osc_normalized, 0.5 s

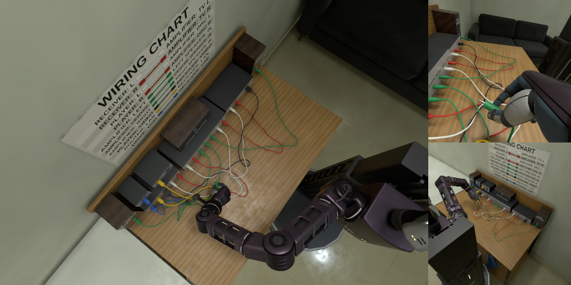R 291 -516 142, -21 -45 -87, -91 42 1, 1, tips 14 29 105, 14 49 106, 6 37 54, -8 35 48, -18 34 44. Base. Camera 368 -467 1240, -19 -15 -97, -61 79 0

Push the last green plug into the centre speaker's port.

[0.000, 0.000, 0.000, 0.000, 0.000, 0.000, 1.00, 0.000, 0.000, 0.000, 0.000, 0.000, 0.000, 0.000, 0.000, 0.000, 0.000, 0.000, 0.000, 0.000, 0.000, 0.000, 0.000, 0.000, 0.000]
